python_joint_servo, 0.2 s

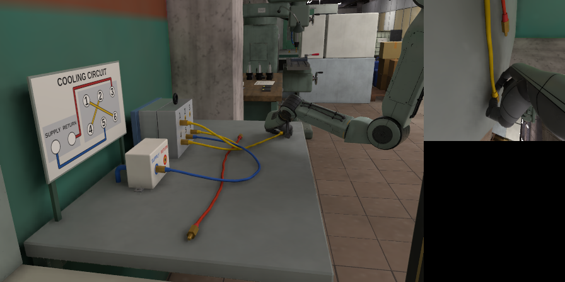R joints -32 6 96 -40 -58 -18, 633 163 847, 47 -62 -63, 78 62 -3, 5, tips 23 38 128, 26 71 130, 8 53 83, -14 49 74. Torso joints 661. Base. Camera -711 792 1277, 93 -21 -30, -23 -97 -3
arm.servo_j([-0.552, 0.101, 1.682, -0.703, -1.009, -0.317])
arm.gripper.move(0.005)
arm.move_thumb(0.023, 0.038, 0.128)
arm.move_index(0.026, 0.071, 0.130)
arm.move_middle(0.008, 0.053, 0.083)
arm.move_ring(-0.014, 0.049, 0.074)
torso.move(0.661)
base.move(0.000, 0.000, 0.000)

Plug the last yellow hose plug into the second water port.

arm.servo_j([-0.552, 0.102, 1.688, -0.699, -1.017, -0.325])
arm.gripper.move(0.000)
arm.move_thumb(0.024, 0.050, 0.122)
arm.move_index(0.027, 0.060, 0.124)
arm.move_middle(0.008, 0.053, 0.079)
arm.move_ring(-0.014, 0.050, 0.072)
